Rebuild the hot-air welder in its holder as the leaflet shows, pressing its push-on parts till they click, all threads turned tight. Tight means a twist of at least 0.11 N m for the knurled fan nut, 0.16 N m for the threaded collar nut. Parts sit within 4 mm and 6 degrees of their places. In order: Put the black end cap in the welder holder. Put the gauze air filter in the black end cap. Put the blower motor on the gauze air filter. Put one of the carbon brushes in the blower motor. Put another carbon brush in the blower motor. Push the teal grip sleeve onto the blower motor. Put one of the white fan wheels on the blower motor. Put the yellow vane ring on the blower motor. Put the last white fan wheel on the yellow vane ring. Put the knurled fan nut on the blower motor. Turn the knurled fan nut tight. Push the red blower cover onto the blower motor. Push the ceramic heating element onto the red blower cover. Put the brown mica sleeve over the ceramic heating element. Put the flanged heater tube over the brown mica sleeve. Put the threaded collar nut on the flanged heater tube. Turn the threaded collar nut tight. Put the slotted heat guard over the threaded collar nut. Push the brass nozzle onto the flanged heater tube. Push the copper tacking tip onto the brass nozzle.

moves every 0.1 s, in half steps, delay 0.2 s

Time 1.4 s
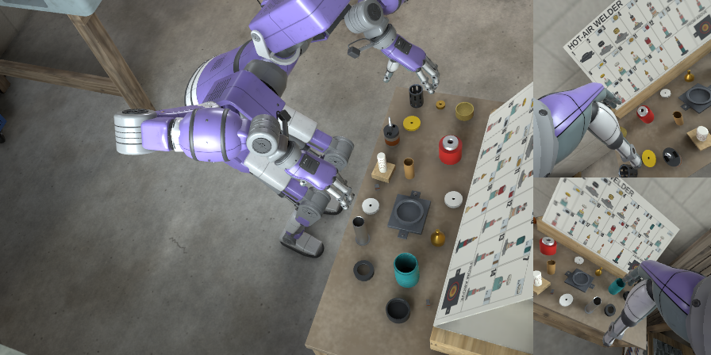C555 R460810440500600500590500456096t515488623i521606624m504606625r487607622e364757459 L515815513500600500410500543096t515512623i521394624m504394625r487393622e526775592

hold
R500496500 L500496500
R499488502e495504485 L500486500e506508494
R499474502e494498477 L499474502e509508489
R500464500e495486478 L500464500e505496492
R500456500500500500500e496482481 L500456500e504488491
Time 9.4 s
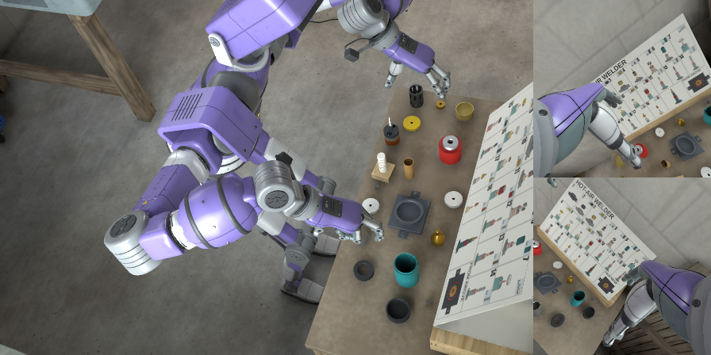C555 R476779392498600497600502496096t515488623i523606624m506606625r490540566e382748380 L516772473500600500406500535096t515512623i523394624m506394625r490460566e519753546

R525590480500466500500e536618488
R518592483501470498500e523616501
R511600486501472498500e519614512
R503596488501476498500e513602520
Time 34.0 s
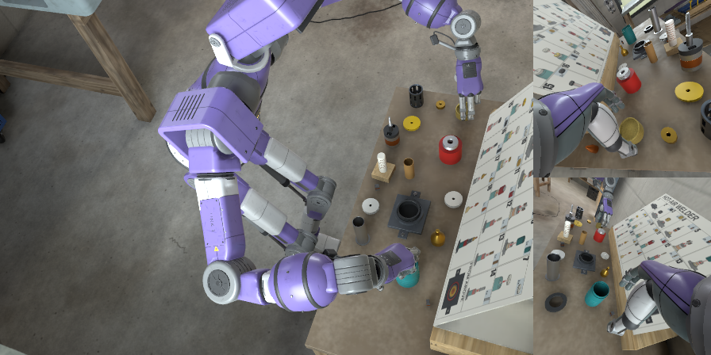C555 R493831393500600500577500563072t515503624i524590626m507590626r490540566e408803386 L552865527500600498502502600070t515496625i524411626m506411625r490459566e498792589

L500510500t500496500i500504500m500505500
Lt500496500i500504500m500505500
L500500500t500496500i500504500m500505500
Lt500496500i500505500m500505500
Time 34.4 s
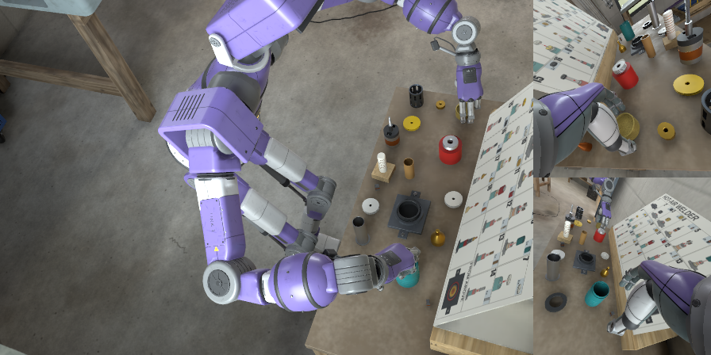C555 R493831393500600500577500563072t515503624i524590626m507590626r490540566e408803386 L552869527500600498502502600060t515491625i523416626m506417625r490459566e498793588

Lt500496500i500505500m500505500
Lt500496500i500505500m501505500
Lt500496500i500505500m501505500
Lt500496500i500505500m500505500
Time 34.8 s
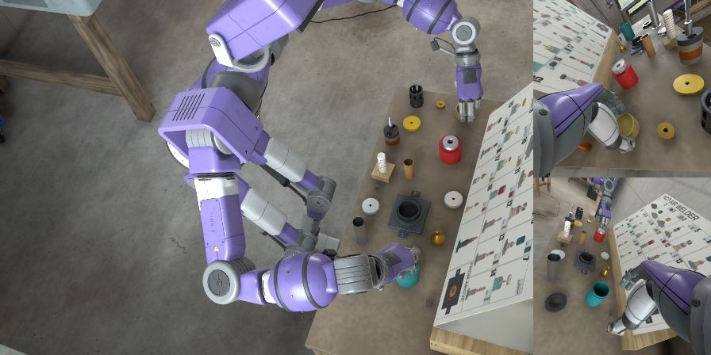C555 R493831393500600500577500563072t515503624i524590626m507590626r490540566e408803386 L552869527500600498502502600049t515486625i523421626m506423625r490459566e498793588

Lt500501500i500506500m499500500
Li500506500
Lt500498500i500501500m500502500
Lt500490499i500502499m500505499r500500499
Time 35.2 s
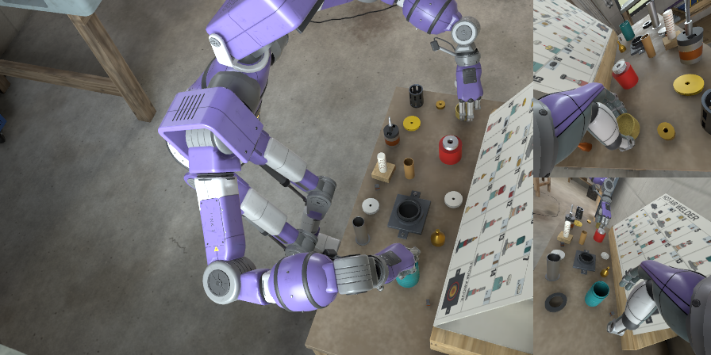C555 R493831393500600500577500563072t515503624i524590626m507590626r490540566e408803386 L552869527500600498502502600045t515486625i524427626m506426626r490459566e498793588

Lt501484498i500504499m500507498r500500497
Lt501483497i499507498m500507497
Lm500507498r500500497
Li499508499m500509498r500500497
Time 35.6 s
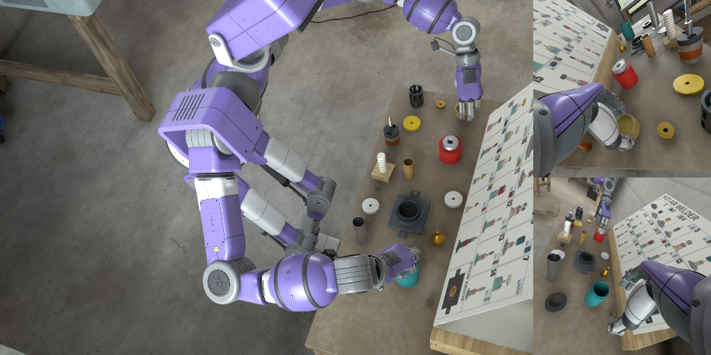C555 R493831393500600500577500563072t515503624i524590626m507590626r490540566e408803386 L552869527500600498502502600042t515484624i524427625m506427625r490459564e498793588

L500496500i499508499
L500480500r500500497
L498458496
L486436477t501484498r500499497
